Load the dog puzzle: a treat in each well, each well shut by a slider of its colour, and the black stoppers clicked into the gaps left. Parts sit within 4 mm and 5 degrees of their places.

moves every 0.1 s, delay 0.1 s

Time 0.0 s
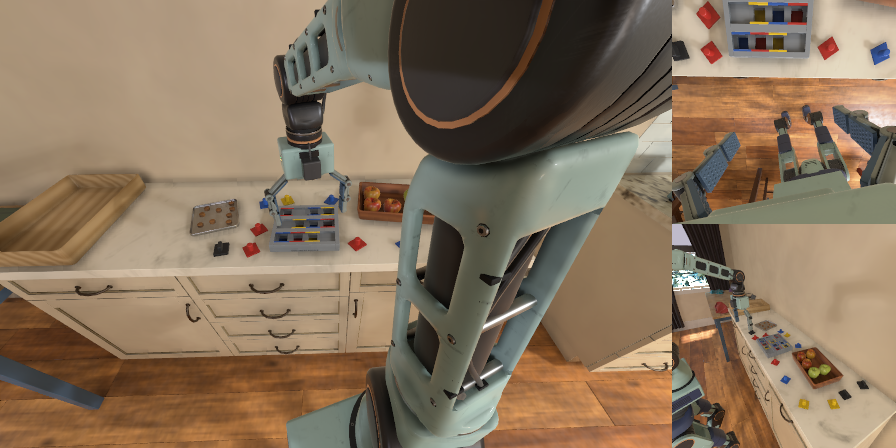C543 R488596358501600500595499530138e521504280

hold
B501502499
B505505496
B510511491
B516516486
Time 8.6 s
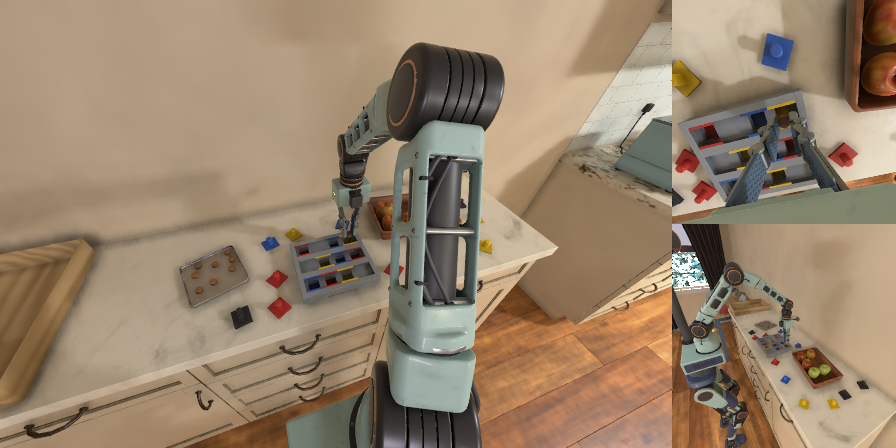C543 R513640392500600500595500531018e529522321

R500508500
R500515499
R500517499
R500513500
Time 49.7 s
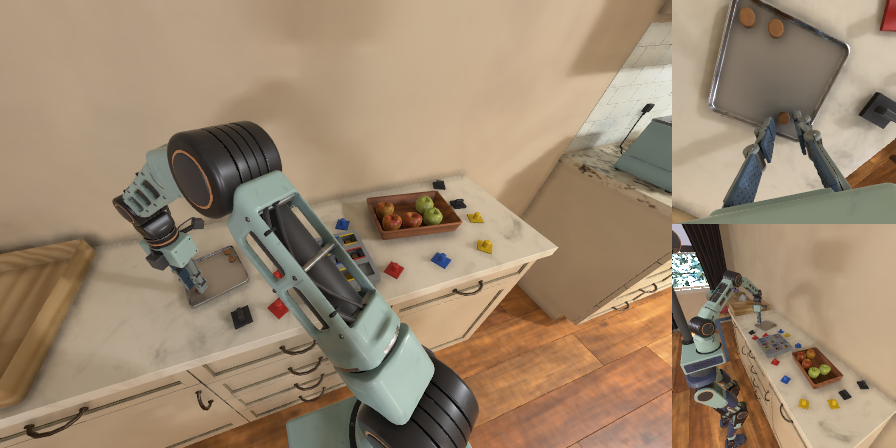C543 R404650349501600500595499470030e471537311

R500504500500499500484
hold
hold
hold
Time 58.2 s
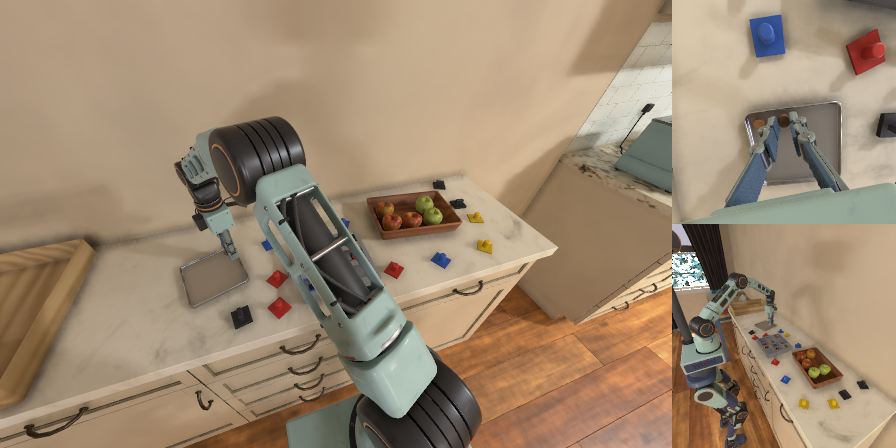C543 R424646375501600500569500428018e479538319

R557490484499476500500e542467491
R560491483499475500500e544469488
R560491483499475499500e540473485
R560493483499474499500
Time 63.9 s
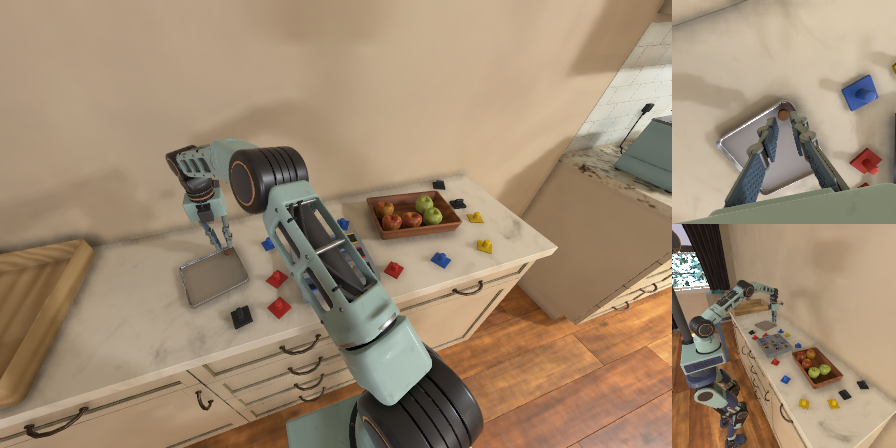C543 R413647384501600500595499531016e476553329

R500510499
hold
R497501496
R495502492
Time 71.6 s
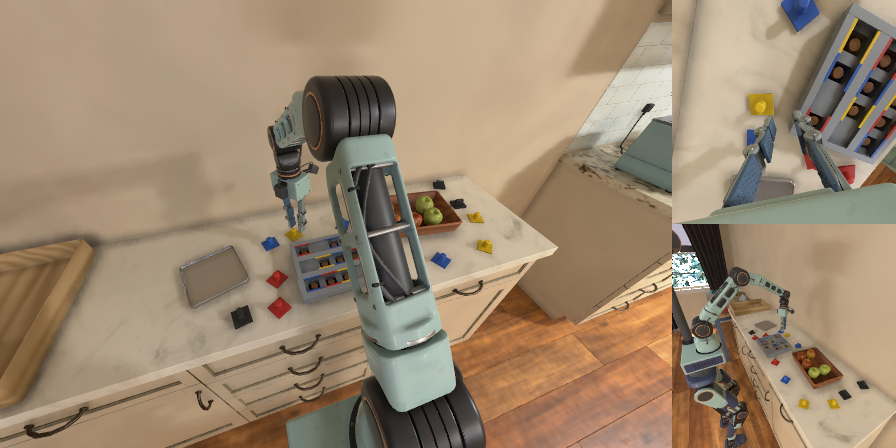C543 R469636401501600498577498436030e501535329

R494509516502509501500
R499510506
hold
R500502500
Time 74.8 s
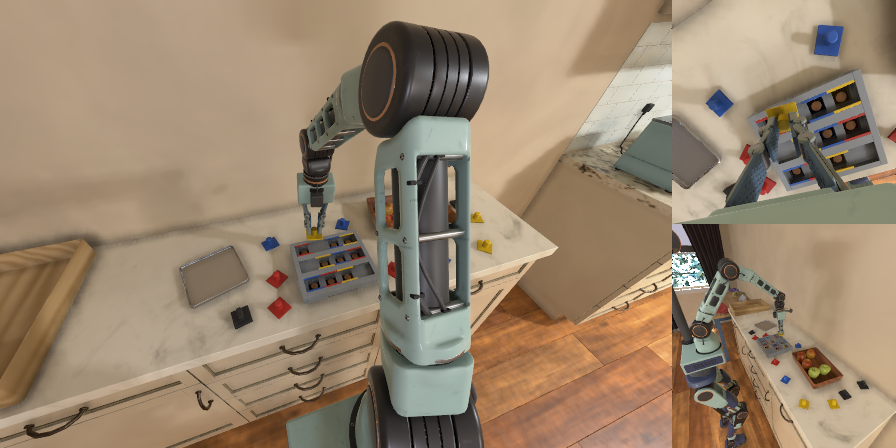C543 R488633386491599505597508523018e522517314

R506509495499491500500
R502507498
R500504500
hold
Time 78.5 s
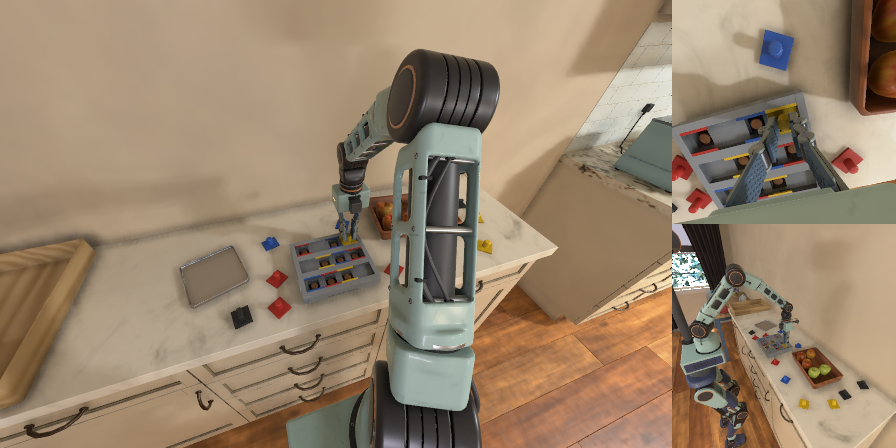C543 R513645392501600500595499530019e529524323

hold
hold
R500493500
R500482500
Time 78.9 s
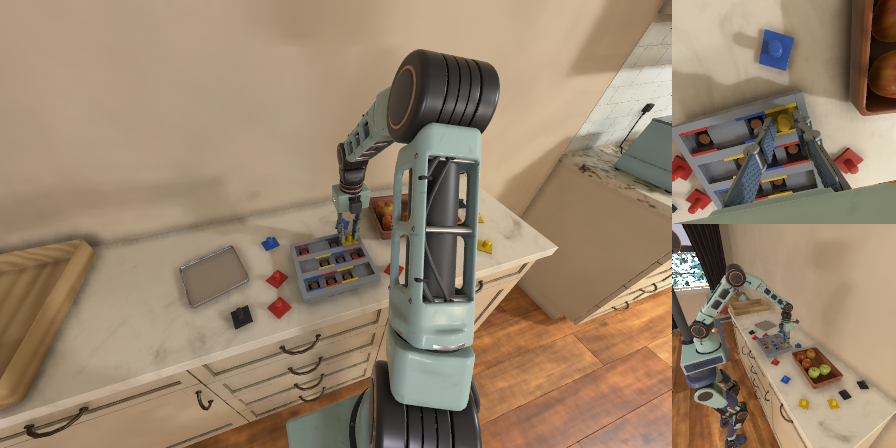C543 R513645392501600500595499530029e529524323

R498477506500493500500
R495482517500481500500
R493491529499468500500
R491497537499459500500
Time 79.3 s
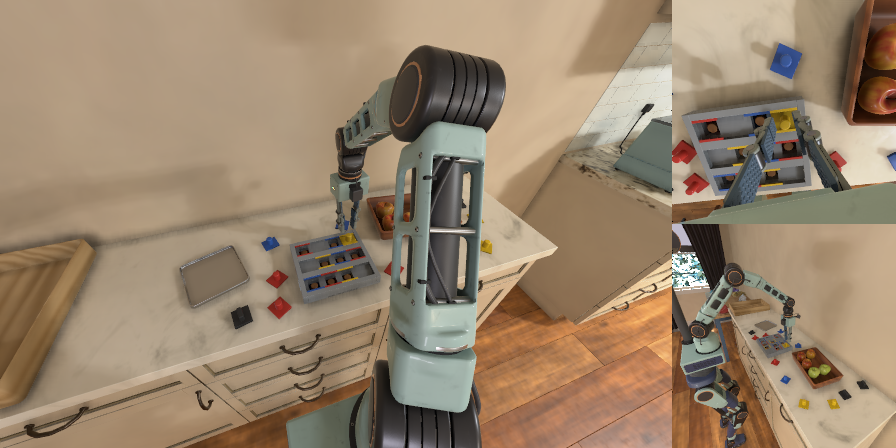C543 R511637397500600500588499548029e530523322

R489499539500456500500
R489499538501457500500
R491502532501464500500
R494507524501472500500
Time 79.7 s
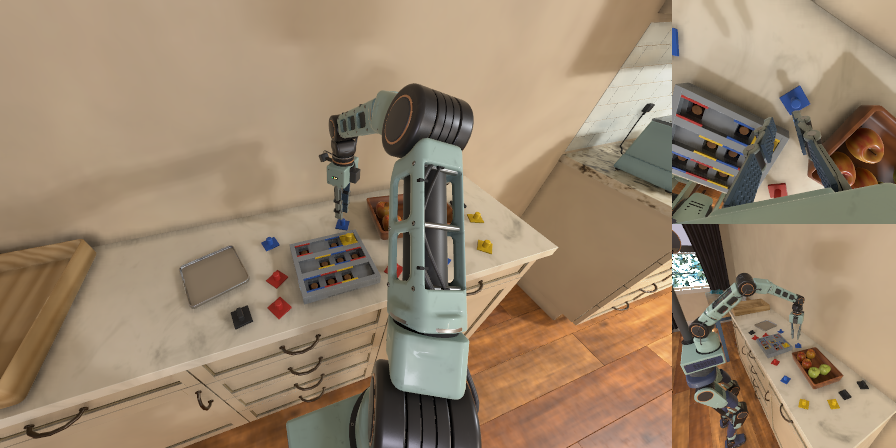C543 R507636414500600499542500591029e532535334

R496510514501483500500
R498510506501493500500
R500507501
R500504500
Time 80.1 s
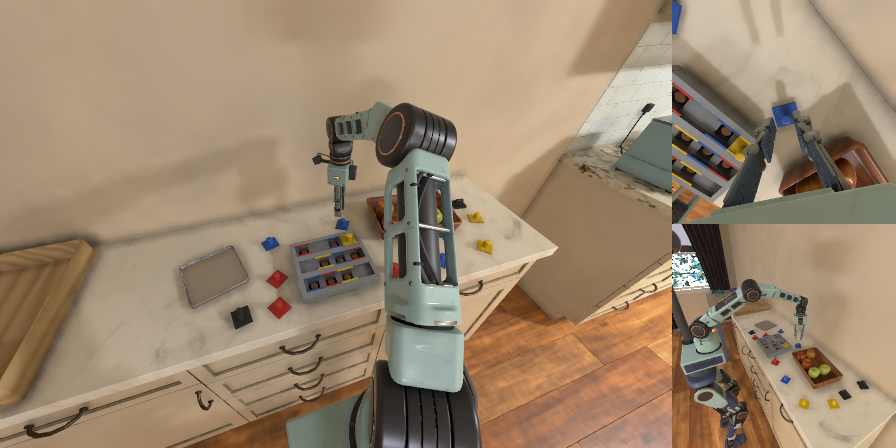C543 R506640419501600500521500598029e531543340

R500501500
hold
hold
R506509499
R511519499
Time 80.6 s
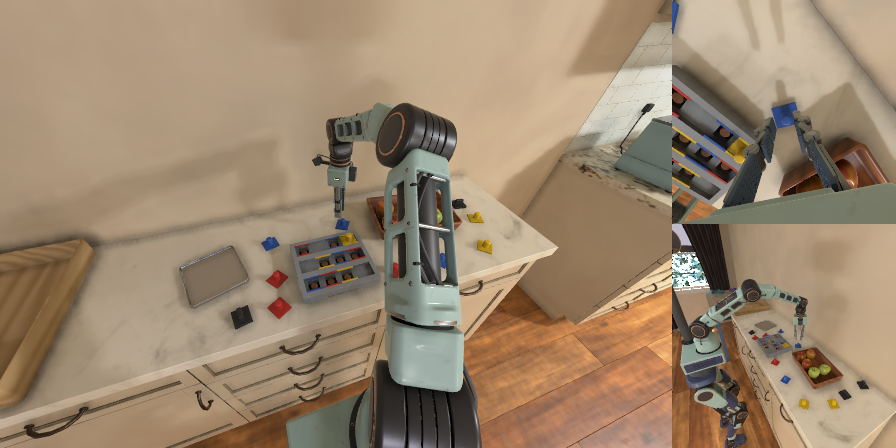C543 R506641419501600500521500598029e531543340

R509524499
R502523499
R499515500
R500507500500501500480
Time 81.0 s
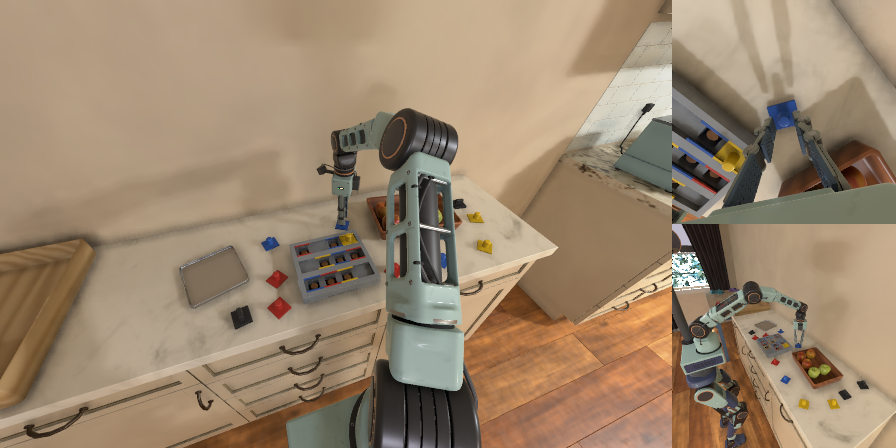C543 R509650418500600500522500598029e533546341

hold
hold
hold
hold
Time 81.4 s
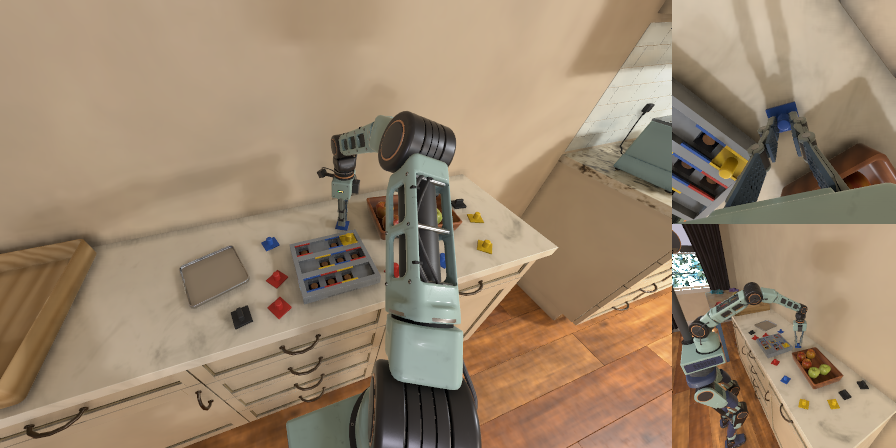C543 R509651418500600500522500597019e533546342

hold
R500498500
R499488499
R497475496500504500500
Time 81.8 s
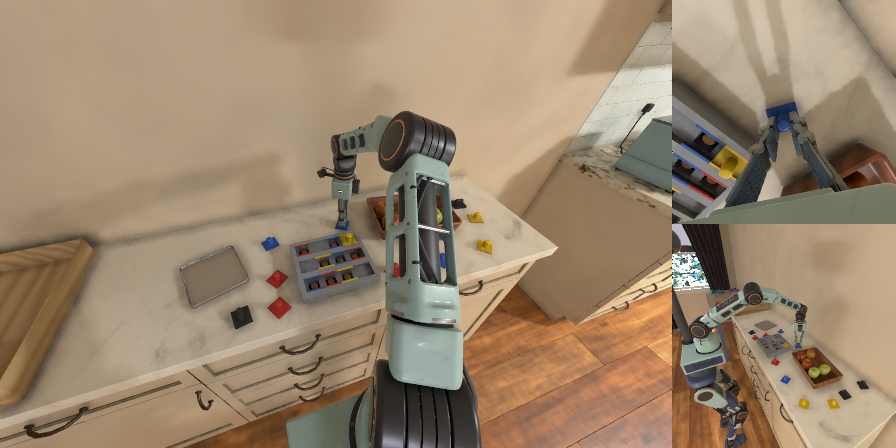C543 R509651418500600500522500597018e533546342

R490463483499515501500e500475483
R482459468498527503500
R475468455498538504500
R471482447498545505500
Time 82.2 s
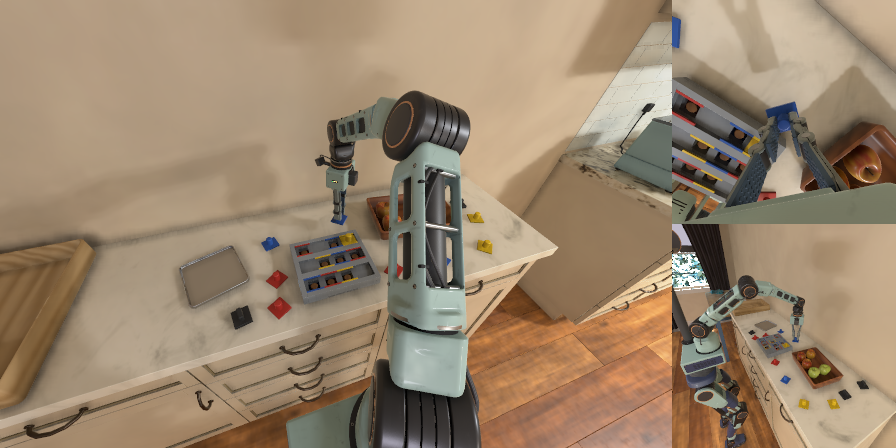C543 R505637411498600500543501590018e532535334

R471492449498545505500
R474496455499540505500
R482504467499529504500
R489510480499517502500
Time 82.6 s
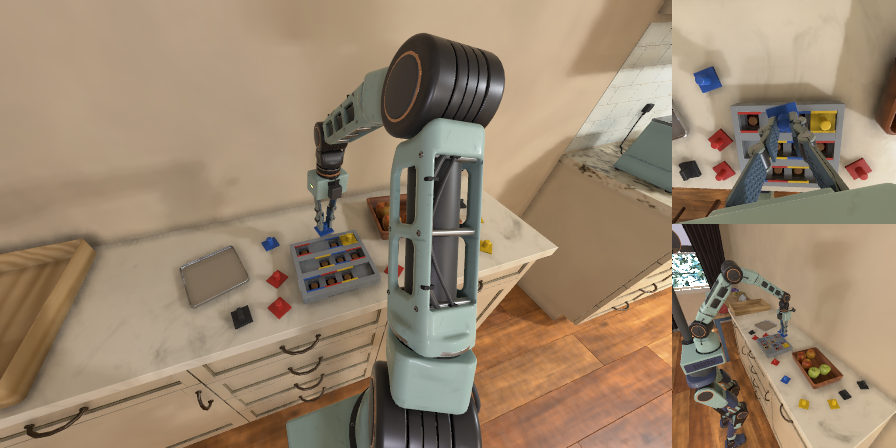C543 R492632390492600503589506546018e527519317

R495511492499508501500
R498507498
R500504499
hold
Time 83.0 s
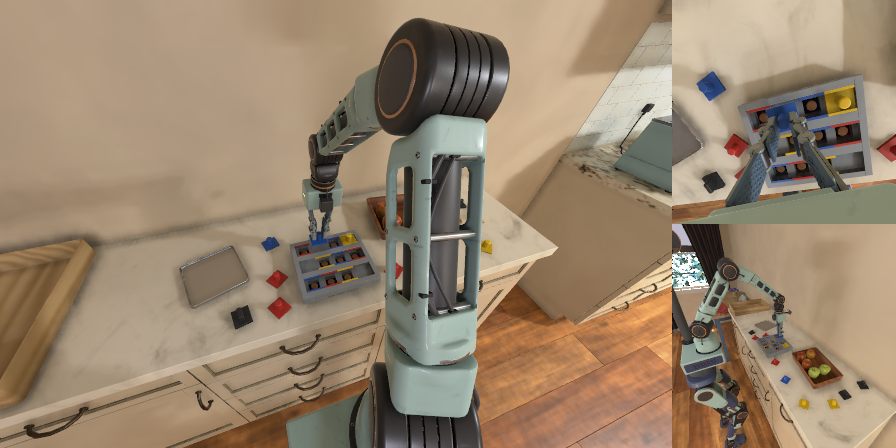C543 R489636384490599504595508531018e525518315

hold
hold
R500505500500501500500
R500511500
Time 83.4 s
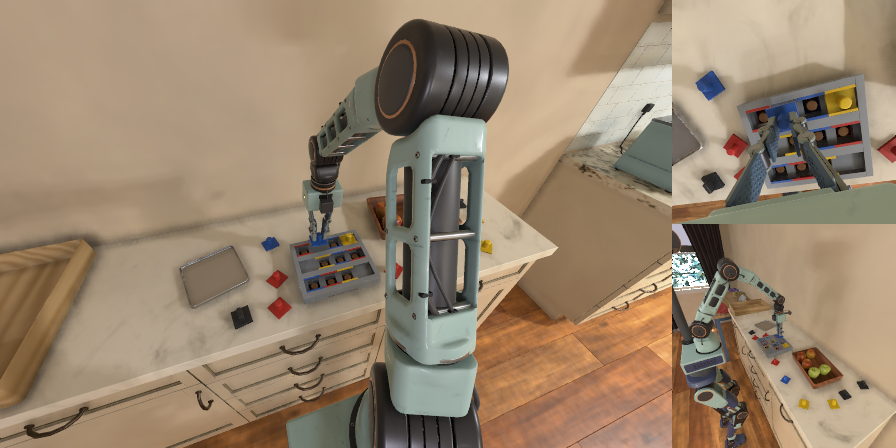C543 R489636384490599504595508531018e525518315

R500513500501501500500
R500511500
R500507499
R501505498499500500500
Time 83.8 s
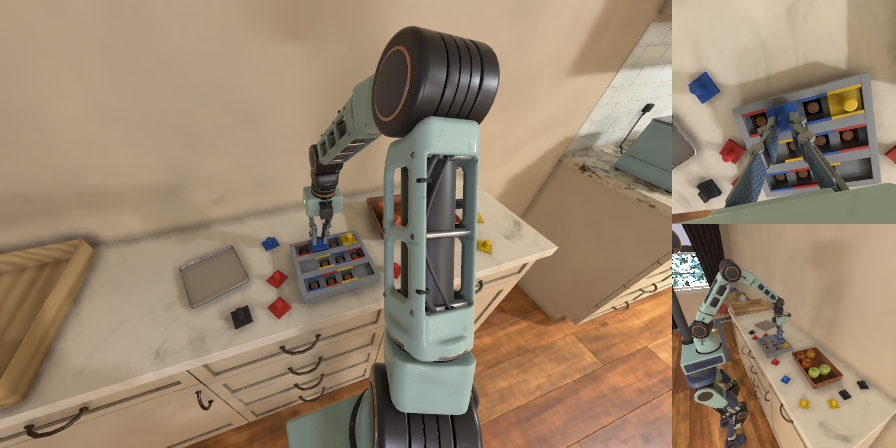C543 R489642384490599505595508530018e524519317

R500503500496500499500
R500502502494499497500
R500503502496499496500
R500504501500500496500
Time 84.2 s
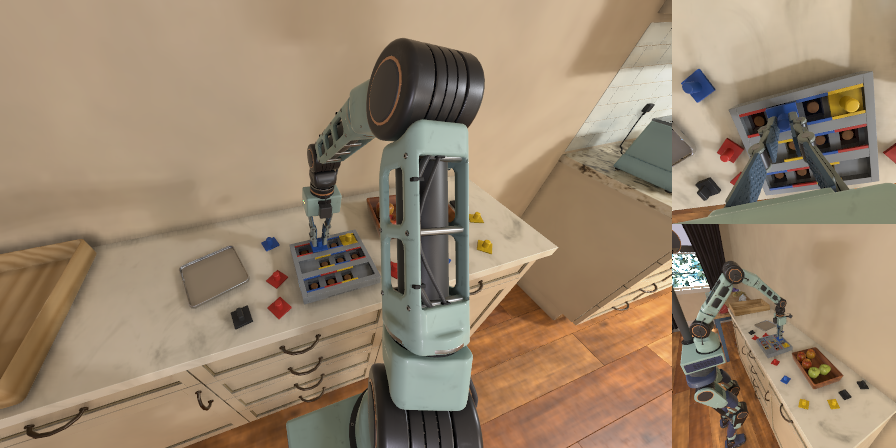C543 R490643384493600498595507530018e523521320

R498505499502501495500
R498507499502500494500
R498505500501500496500
hold
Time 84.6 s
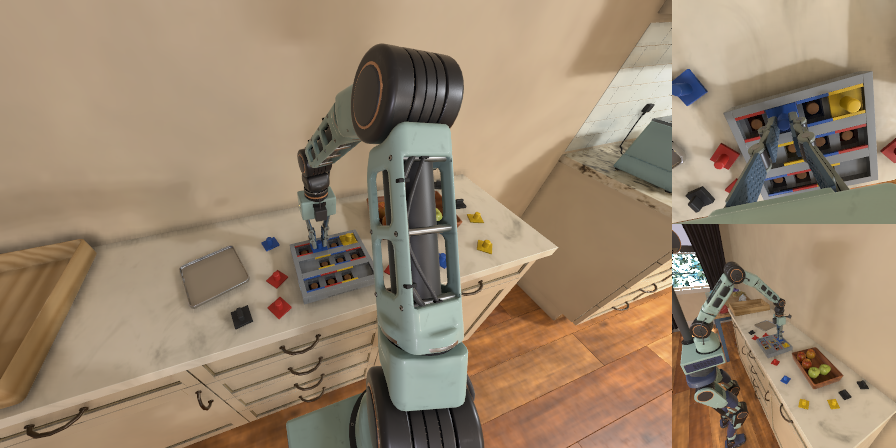C543 R489645384500600500595499530018e519522321

hold
R508501503
R517501506
R525501508
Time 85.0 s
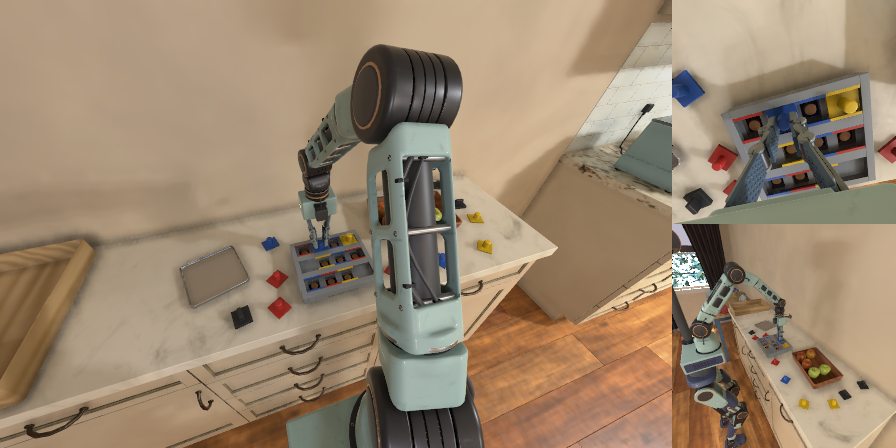C543 R491645385501600500596499530018e519522321

R527500509
R521500507
R512500504
hold
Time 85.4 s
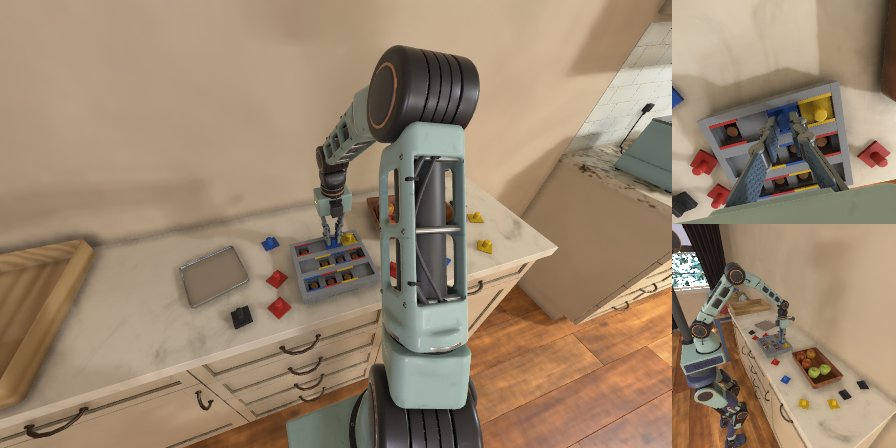C543 R500645388500600500596500529018e523523322

hold
hold
R500501500500500500511
hold
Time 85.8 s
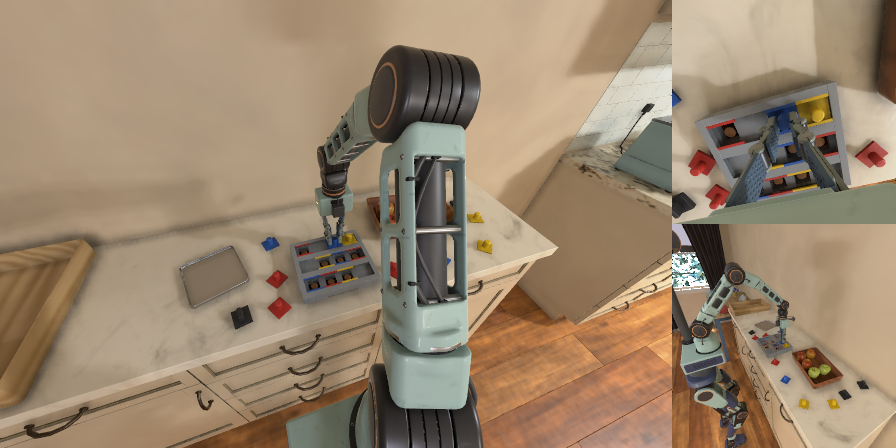C543 R501645388501600500596499530018e524523322

hold
hold
R500494500
R500483500
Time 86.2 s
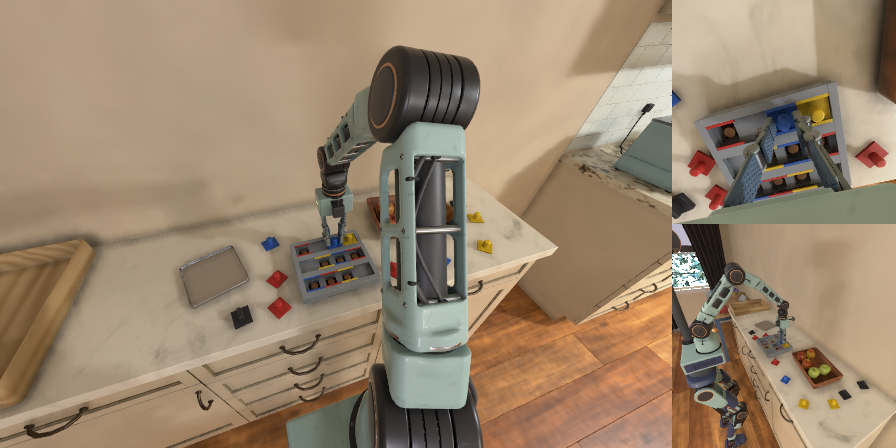C543 R501645388501600500596499530029e524523322

R493478496500497500500
R481482488500491500500
R466489478500485500500
R454494471500481500500
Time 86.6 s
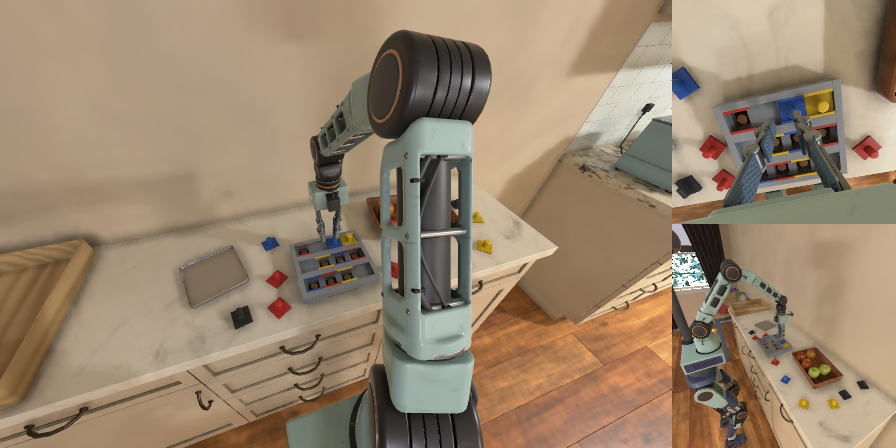C543 R493637383500600501591499541029e522518316

R448498467499478499500e487496492
R445499466499477499500
R447499467499478500500
R450499469500479501500
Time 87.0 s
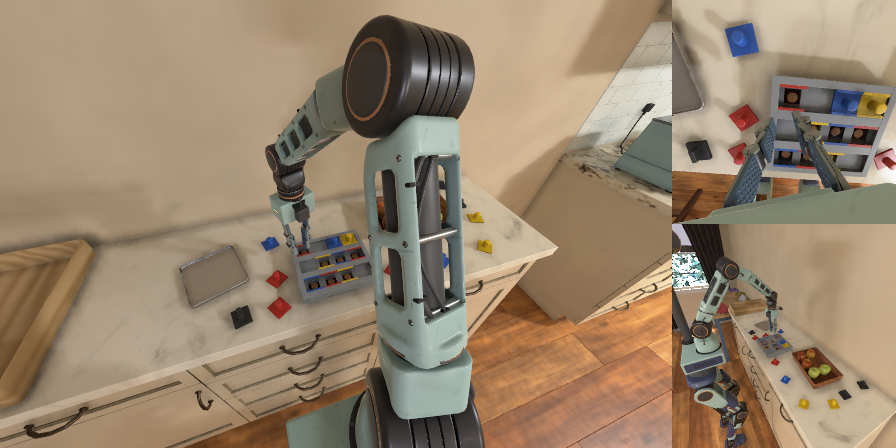C543 R470636369501600500573499569029e515517313

R459502474500483501500
R472507483499488500500
R484511490499493500500
R494510496
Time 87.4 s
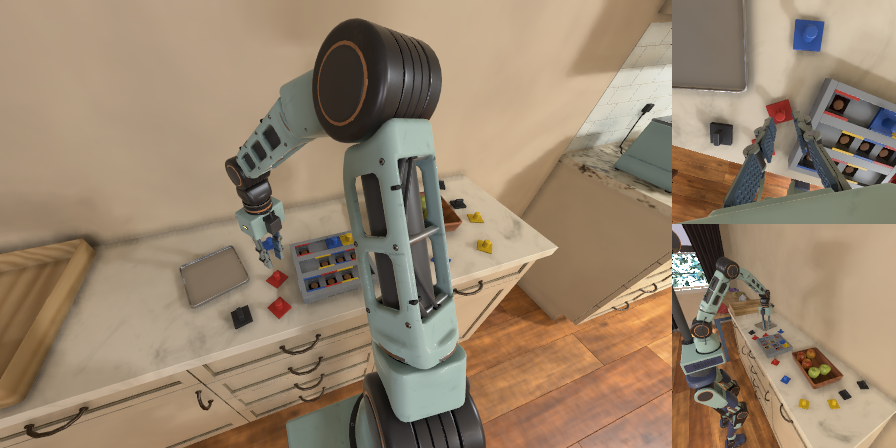C543 R457638362502600500558499581029e510518313

R500507499
R500503501500500501500
hold
hold
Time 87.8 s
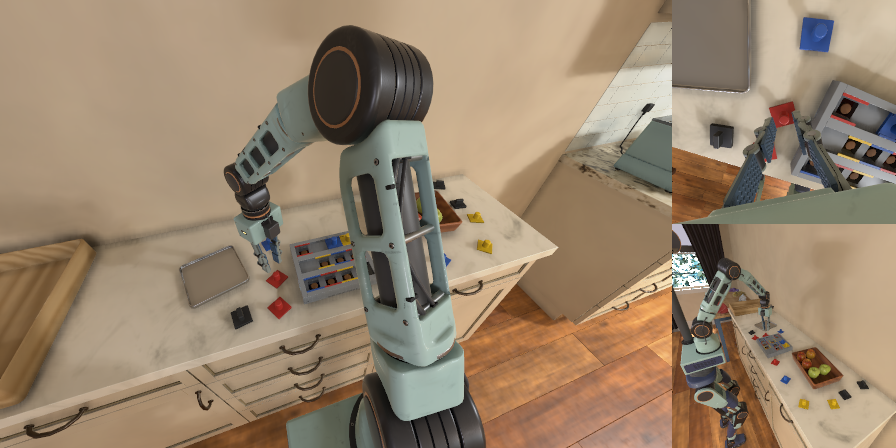C543 R456640361501600500558500582029e509519314

hold
R504510496
R506520493
R505524494
R501522498
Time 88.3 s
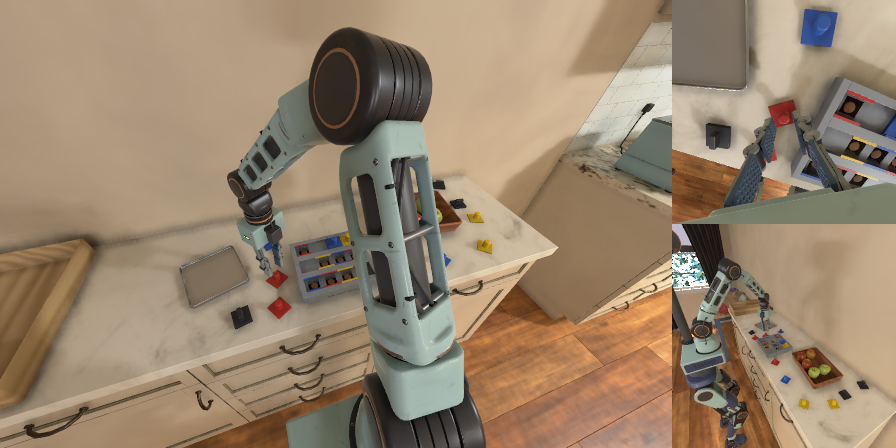C543 R458645360501600500558500582029e509520315

R500515499
R500507500500499500480
hold
hold
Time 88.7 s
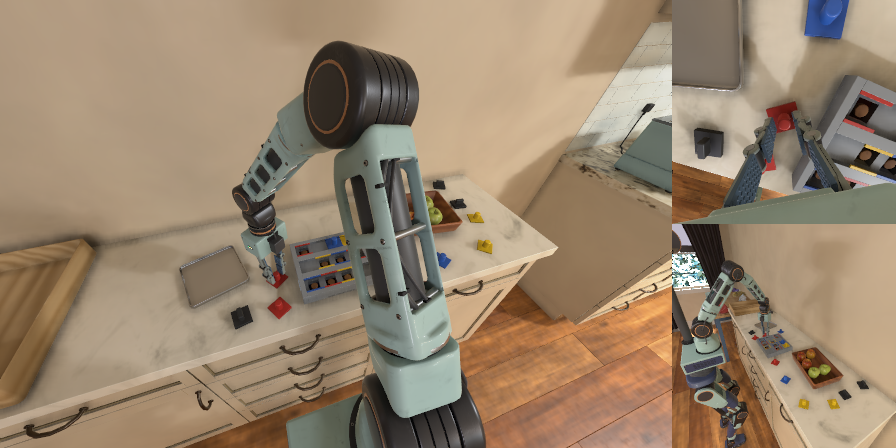C543 R458651359501600500557500582023e507522318

hold
hold
hold
R500498501
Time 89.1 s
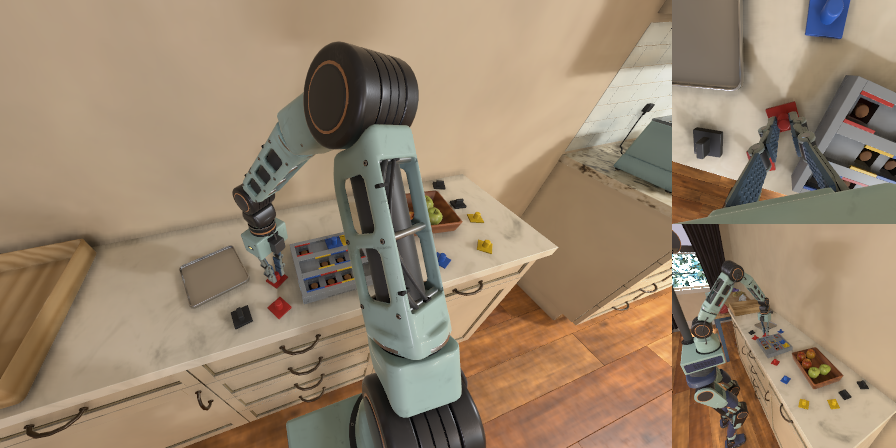C543 R458651359501600500557500582018e507522318

R500487500
R502475502500502500500
R512463510501507500500
R523459520502514500500
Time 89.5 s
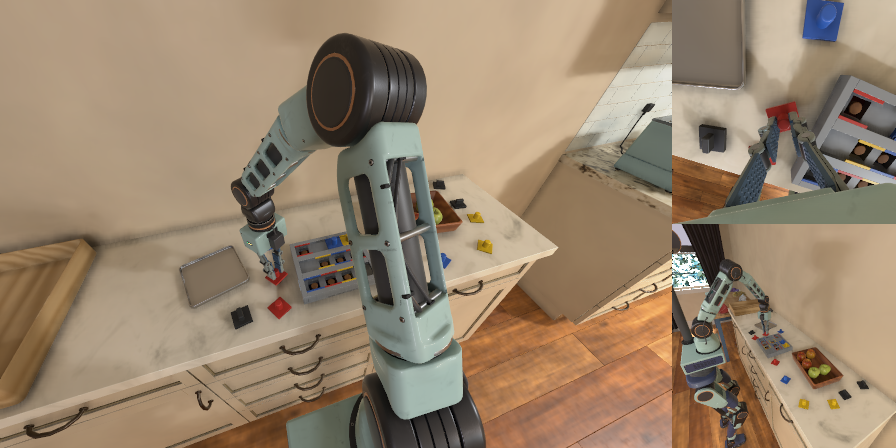C543 R459646359500600500558499582018e509520315

R538469532504523499500
R548485540505530499500
R548494541505530498500
R544496537504527498500
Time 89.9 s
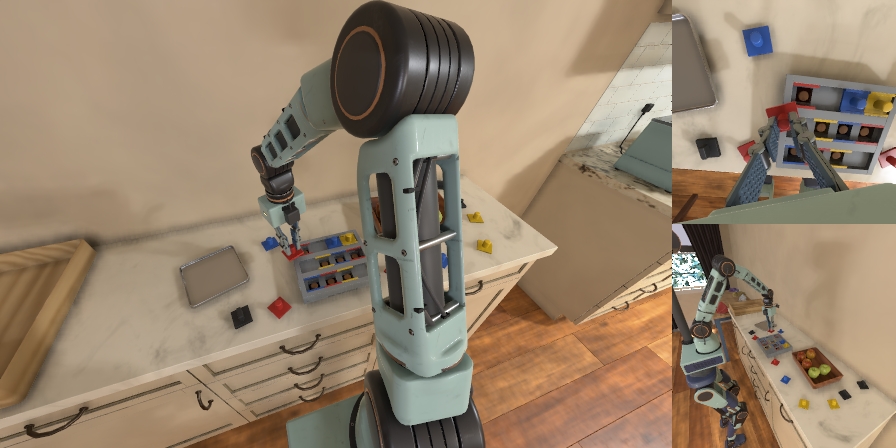C543 R473633372502600505581495559018e515515309

R532502527504520498500
R519510516503512498500e503505509
R509511507e501505508
R503507502
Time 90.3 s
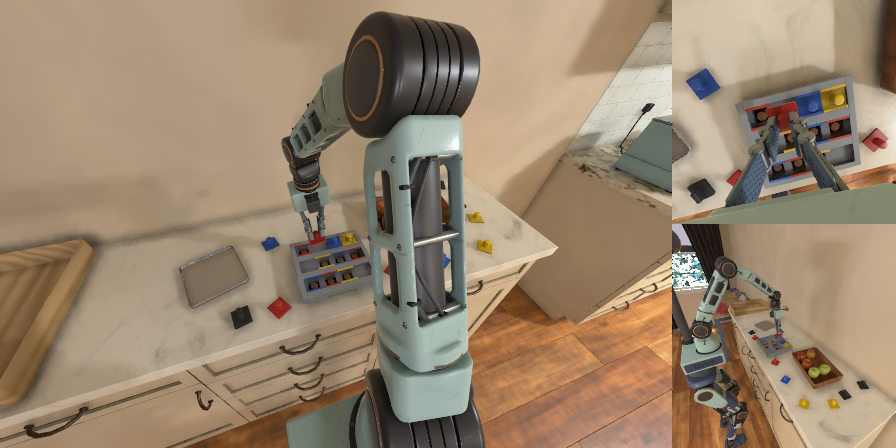C543 R488634384506599509595491531018e517516312

R500503499500500500500
hold
hold
hold
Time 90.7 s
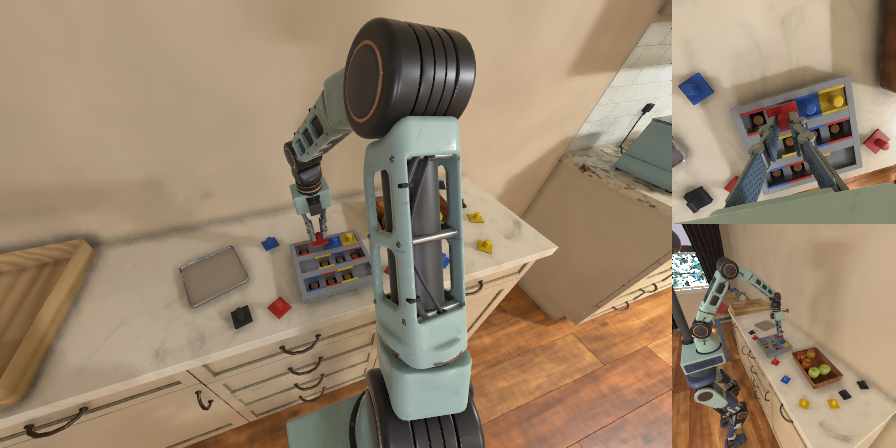C543 R489636384507599509595491530018e517517313

R499506500
R499512500
R499514500
R500510500
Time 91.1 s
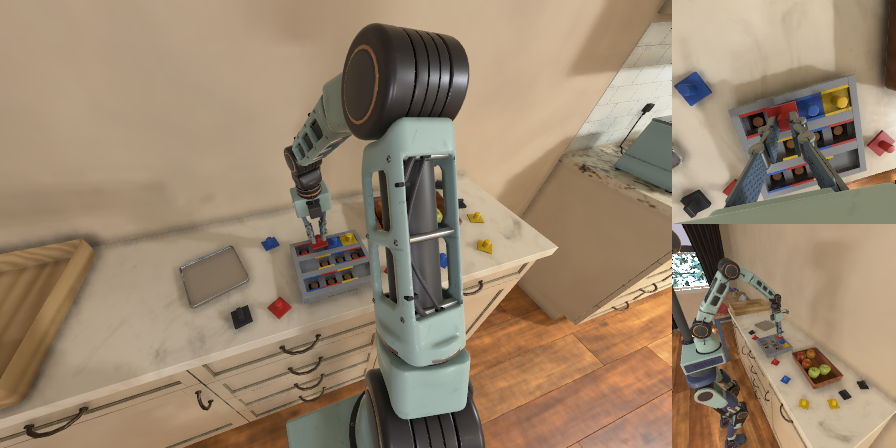C543 R488639384507599509595491530018e516518314

R500507499
R500505498
R500503500497500499500
R500502502493501498500
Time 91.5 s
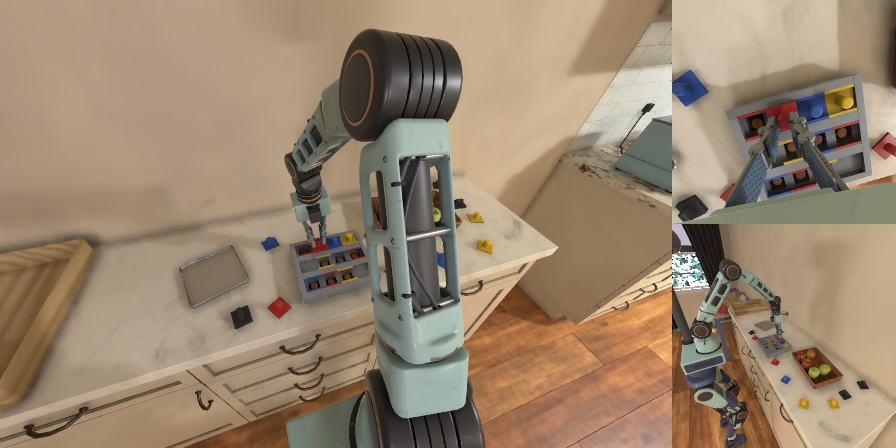C543 R488642384507599509595491530018e516519316

R499503502494501500500
R499504501497500503500
R501505500499500505500
R502507500498500506500
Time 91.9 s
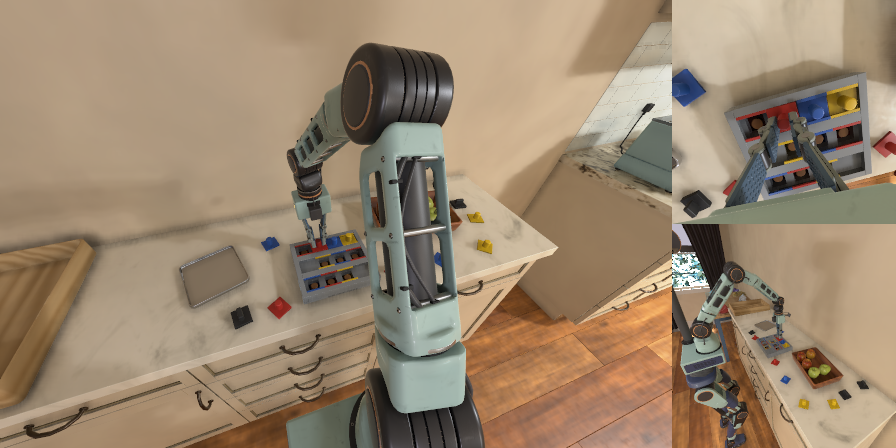C543 R488644384504600501595495530018e517522321

hold
R501502501
hold
R500502500500500500500
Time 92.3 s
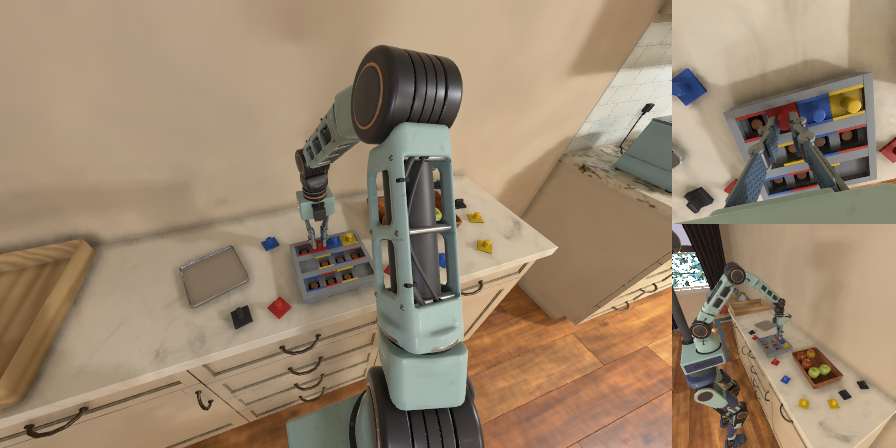C543 R489645385501600500595499530018e519523322

hold
R499501500
R492501498
R484501495
R476501492
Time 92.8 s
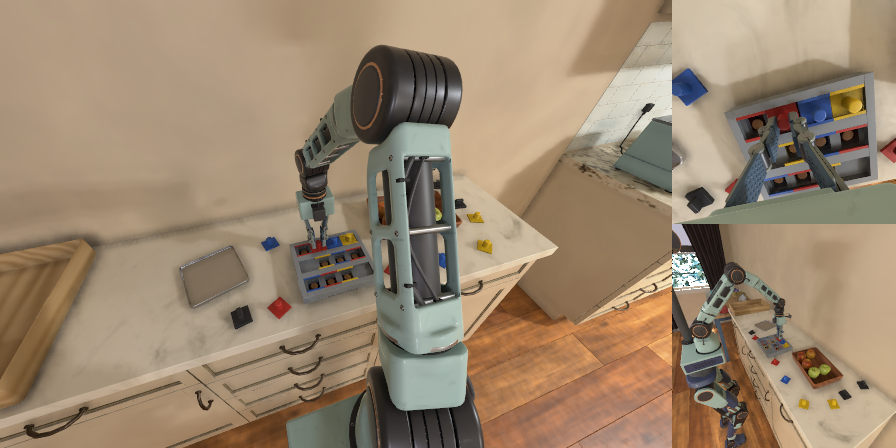C543 R487645384501600500595499530018e518523321

R473501491
R479501493
R488501496
R495501498
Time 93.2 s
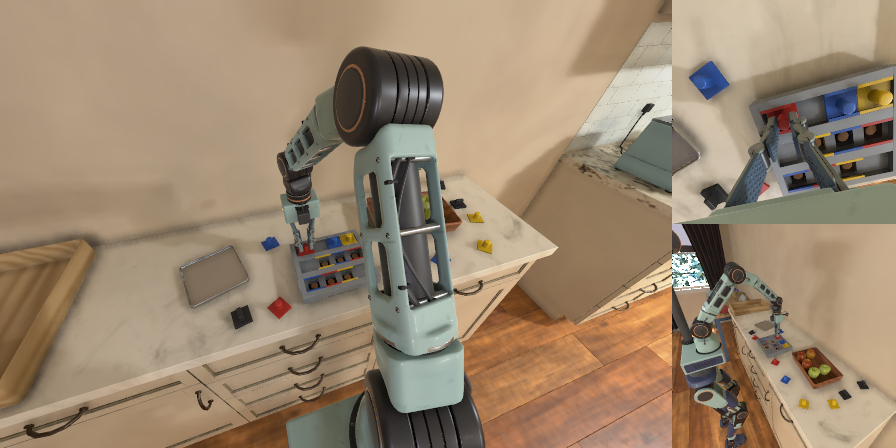C543 R478645381501600500595499530018e514523321

hold
hold
R500501500500500500511
hold
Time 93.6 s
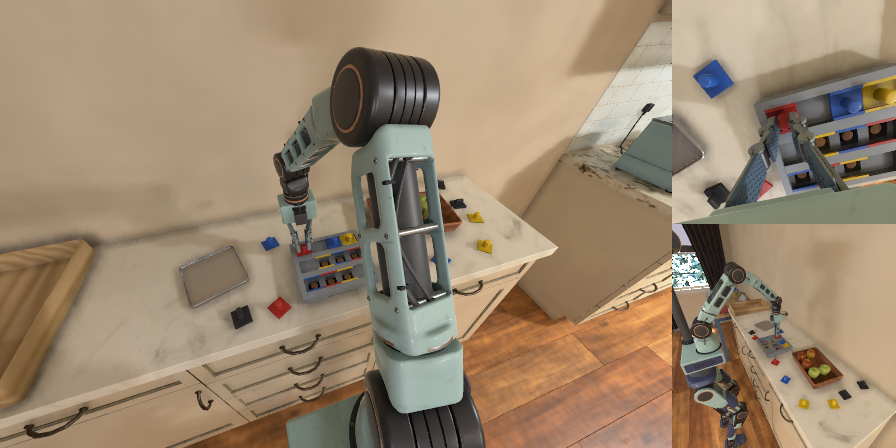C543 R477645381501600500595499530018e513523321

hold
hold
R500493500
R500481500
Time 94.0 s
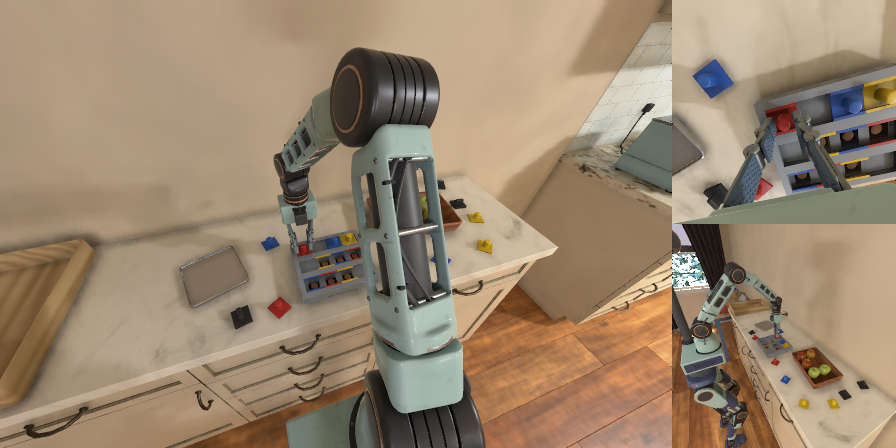C543 R477645381501600500595499530029e514523321

R497477490500507500500
R493483472500518500500
R488490455500530500500
R485495441500540500500
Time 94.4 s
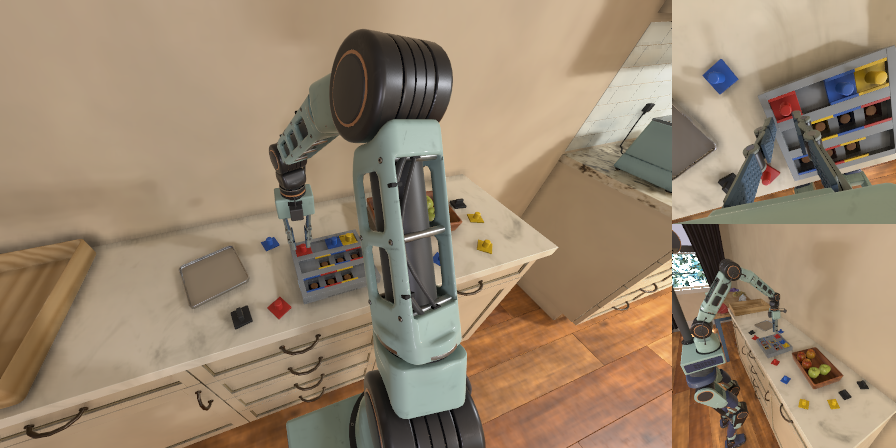C543 R475637373501600500599499512029e512516309

R484498437499543500500
R484499439499542500500
R486501447499537500500
R491506461499527500500
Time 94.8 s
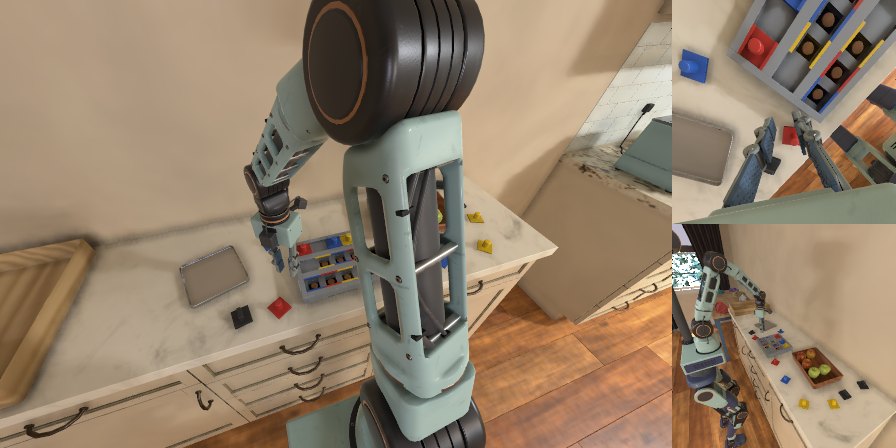C543 R468636349500600501591500458029e510510296

R495510477499517500500
R497511491499507500500
R499508498
hold
